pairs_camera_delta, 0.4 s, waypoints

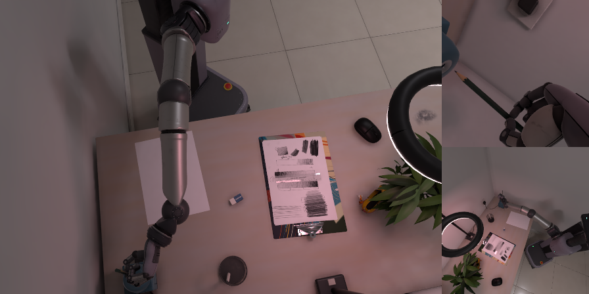R -240 317 807, -92 39 8, 33 85 -40, 0, tips 15 30 91, 16 45 92, 6 37 57, -9 35 51. Camera 1851, 1 -34 -94

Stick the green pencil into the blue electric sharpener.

position x=-12 y=+14 z=+7 rotation rx=+3.1 ry=-0.1 rz=-4.5 thumb thumb_x=+1 thumb_y=+3 thumb_z=-1 index index_x=+0 index_y=-3 index_z=-2 middle middle_x=+0 middle_y=+0 middle_z=+0 ring ring_x=+0 ring_y=+0 ring_z=+0
